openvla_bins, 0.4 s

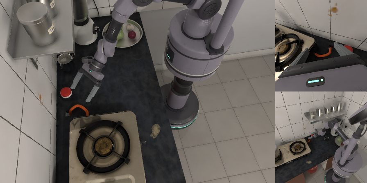R -286 8 1069, -53 82 22, -75 -57 33, 104. Camera 1104, 0 -50 -87

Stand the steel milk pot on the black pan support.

104 69 168 130 135 138 241
